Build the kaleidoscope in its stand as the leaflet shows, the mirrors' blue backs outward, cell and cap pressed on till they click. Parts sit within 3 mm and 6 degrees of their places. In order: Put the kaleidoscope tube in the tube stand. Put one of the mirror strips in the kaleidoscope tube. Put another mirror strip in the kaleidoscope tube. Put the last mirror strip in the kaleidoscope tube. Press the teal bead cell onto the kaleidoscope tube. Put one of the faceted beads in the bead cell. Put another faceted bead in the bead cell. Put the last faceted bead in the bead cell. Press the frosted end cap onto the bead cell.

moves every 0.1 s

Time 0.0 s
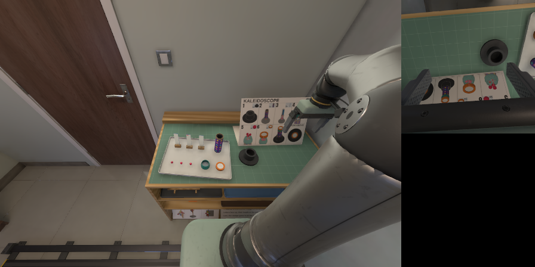C546 R596599346500600500400500499110e546526272

R500500500500500500460
R494501503500502500460
R484503508500506500460
R472504514500510500486
R461506519500513500500
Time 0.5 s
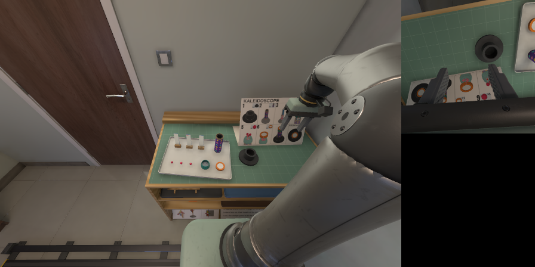C546 R590600349500600500400500508057e544526272

R456507522500515500500
R454507522500516500500
R454507522500516500500
R454508523500516500500
R454509523500516501500
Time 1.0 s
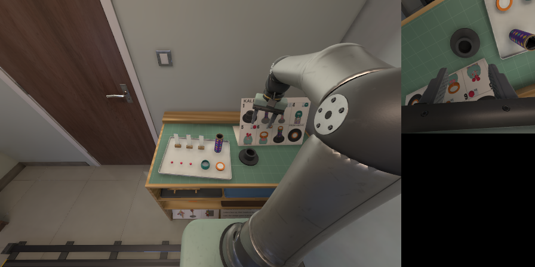C546 R562605363501600500408501540057e542526276

R454509522500516501500
R455511522500516500500
R456514522501516500500
R457518522501515500500
R458521521500515500500
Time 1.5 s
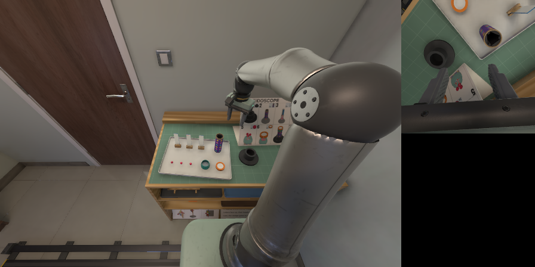C546 R537613375501600500424501565057e541529287

R462527519500513501500
R468533515500511501500
R478533510501508500500
R489528505501504500500
R497518501
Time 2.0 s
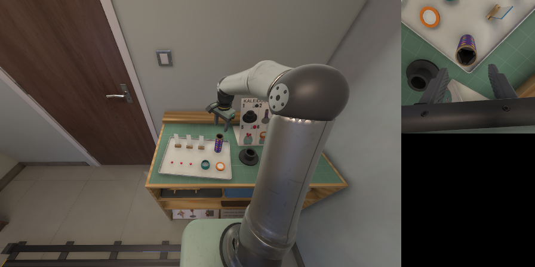C546 R525629381500600500435500576057e540534299

R500507501
R500501500
hold
hold
R500505499
R501514498
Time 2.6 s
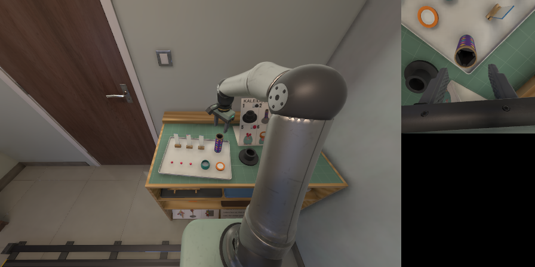C546 R525630381500600500435500576057e540534300

R501521497
R500525497e505505509
R500526498
R501526499
R500523500
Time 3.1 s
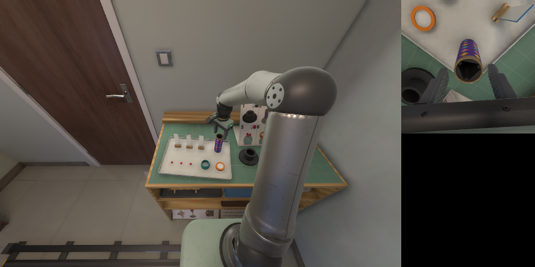C546 R525642379500600500435500576057e541537305

R500517500
R500511500
R500504500
hold
R500500500500500500496
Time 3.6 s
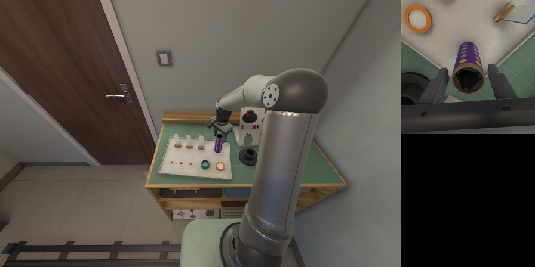C546 R525649380500600500435500576057e541538307

R500500500
R500500500500500500496
hold
R500500500500500500496
hold
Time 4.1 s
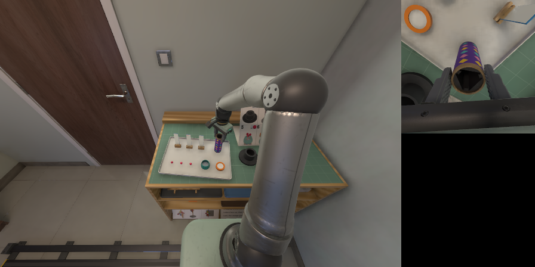C546 R525649380500600500435500576046e541538308

R500500500500500500496
hold
R500500500500500500496
hold
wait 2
R501488500
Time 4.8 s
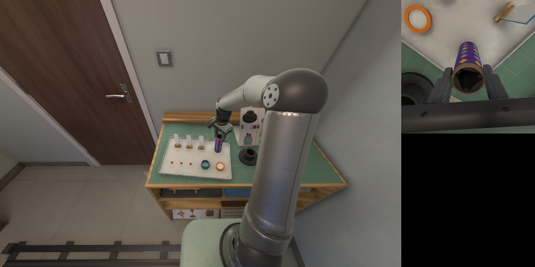C546 R525649379500600500435500576042e541538307

R502474499
R510463497500500500506
R520458495
R531462491
R540472487
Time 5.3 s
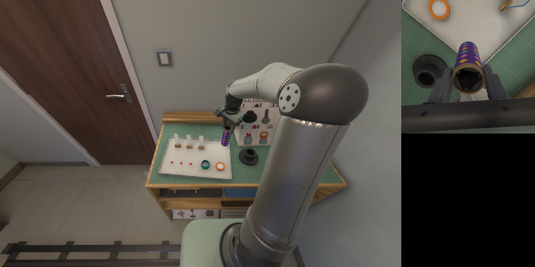C546 R534630377500600500435500576042e542532296

R547483486
R550490485
R551496485
R550501485
R544508487
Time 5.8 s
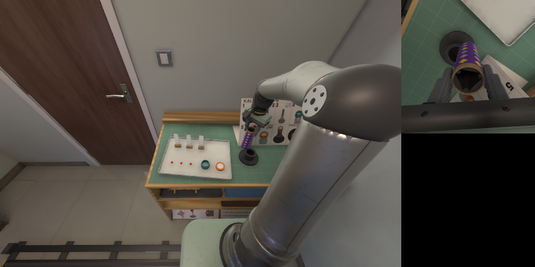C546 R563626368500600500435500576042e547530288

R536514490
R521514494
R507511497
R500506499
hold
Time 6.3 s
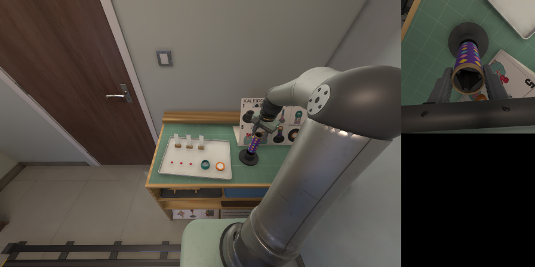C546 R571632366500600500435500576042e550530289

hold
hold
R500505501
R500511501
R500513500
R500512500
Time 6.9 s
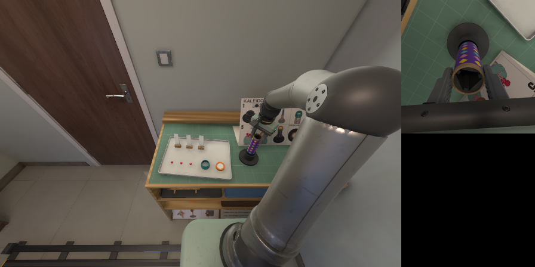C546 R571636366500600500435500576042e550531290

R500514500
R500517500
R500518500
R500518500e508504507
R500515500
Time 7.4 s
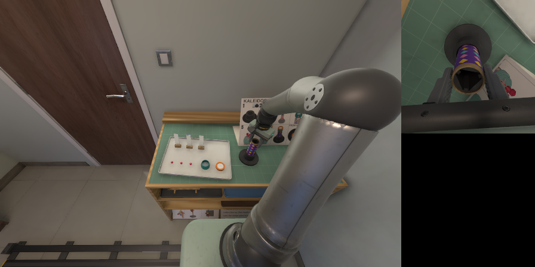C546 R571645366500600500435500576042e553533295

R501510500500500500516
R500504500
hold
hold
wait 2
R500488500
